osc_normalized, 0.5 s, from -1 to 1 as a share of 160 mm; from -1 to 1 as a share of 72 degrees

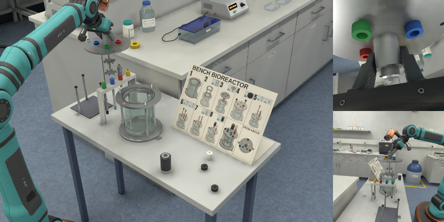R 556 372 409, 50 37 -78, -59 80 0, 38. Camera -20 -1125 1072, 41 73 -55, 86 -51 -3

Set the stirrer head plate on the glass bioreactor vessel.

[0.254, -0.639, -0.155, 0.000, 0.000, 0.000, 1.00]
